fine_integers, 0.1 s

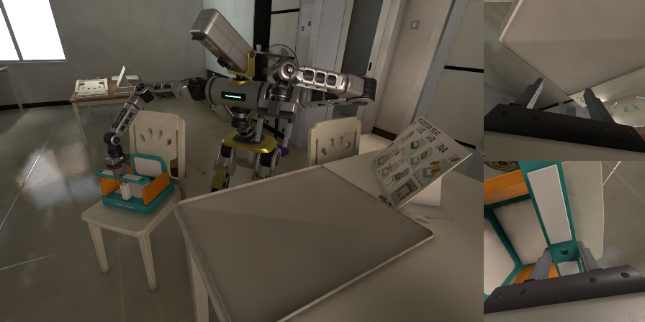R 324 -552 662, 0 0 -100, 99 14 0, 48. L 392 273 1042, 38 -1 -93, 0 100 -1, 79. Base. Camera 1078 487 1335, -81 -37 -46, -42 91 2
32365,-55201,66159,-20552,-23734,55,4769,39158,27306,104250,27,27555,-79,7875,0,0,0

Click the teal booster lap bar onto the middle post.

32364,-55205,65908,-20546,-23719,-11,3769,39147,27302,104236,29,27553,-79,7875,-9,9,-1
